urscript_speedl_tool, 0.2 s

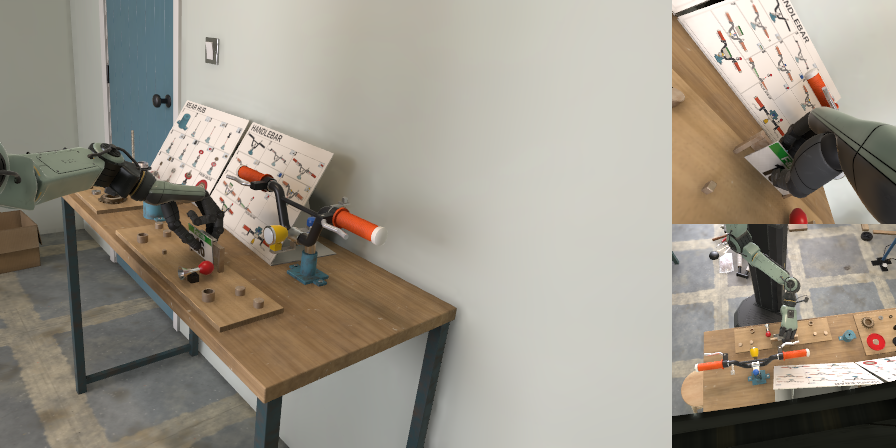R -253 433 1045, 46 89 -5, 71 -34 62, 19, tips 20 37 148, 31 75 149, 8 77 150, -13 48 76. Base. Camera 498, 4 33 94, 99 -11 0

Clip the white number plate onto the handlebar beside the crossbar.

speedl(in_tool([-0.021, 0.023, -0.058, 0.00, 0.00, 0.00]), a=5)
rq_move(245)
set_thumb([0.000, 0.000, 0.000])
set_index([0.000, 0.000, 0.000])
set_middle([0.000, 0.000, 0.000])
set_ring([0.000, 0.000, -0.009])
set_base([0.000, 0.000, 0.00])
